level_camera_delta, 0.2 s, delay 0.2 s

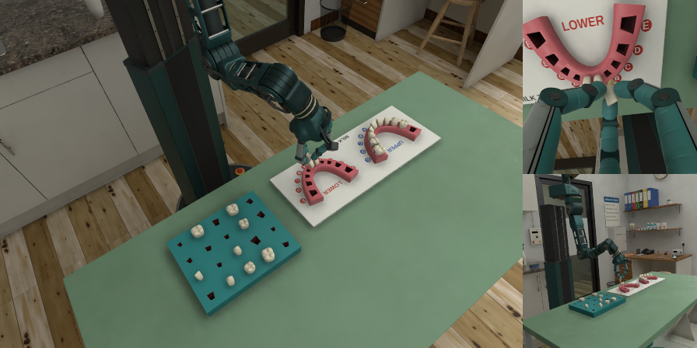R 77 674 584, 0 100 0, -100 0 6, 10, tips 0 -13 152, 12 7 152, -11 6 152. Base. Camera 776, -5 78 62, 100 7 0

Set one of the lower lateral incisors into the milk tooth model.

R502504504500499499490t500506497i493496496m508495496 B500500500
